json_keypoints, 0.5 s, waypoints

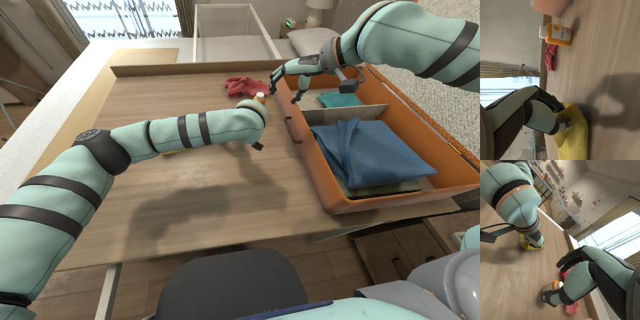R 524 -190 173, 17 10 -98, 57 80 18, 48, tips 13 9 105, 18 70 105, 3 69 106. L 542 -6 45, 17 55 -81, -98 21 -7, 3, tips 14 -31 104, 18 -48 105, 3 -47 105. Base. Head -9 46. Camera 170 -14 429, 54 -10 -84, -15 -99 3
{"right": {"points": [503.6, -201.7, 291.2, 504.8, -217.5, 167.5, 543.2, -163.2, 179.4], "thumb": [12.5, 9.4, 104.7], "index": [17.7, 69.7, 105.3], "middle": [3.2, 69.3, 105.6]}, "left": {"points": [520.9, -72.9, 143.0, 530.3, -4.0, 44.5, 553.2, -8.9, 46.1], "thumb": [13.6, -31.4, 104.3], "index": [18.2, -47.6, 105.2], "middle": [3.2, -47.2, 104.8]}, "base": [0.0, 0.0, 0.000], "head": [-0.149, 0.798]}

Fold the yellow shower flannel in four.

{"right": {"points": [507.1, -215.1, 298.5, 508.3, -230.9, 174.8, 546.7, -176.5, 186.8], "thumb": [12.6, 9.9, 104.6], "index": [17.7, 69.9, 105.3], "middle": [3.3, 68.8, 105.6]}, "left": {"points": [520.3, -85.1, 142.4, 531.6, -18.4, 42.8, 551.1, -22.6, 44.1], "thumb": [14.1, -40.9, 101.0], "index": [17.7, -40.5, 103.0], "middle": [3.6, -44.5, 103.9]}, "base": [-0.1, 0.0, 0.000]}
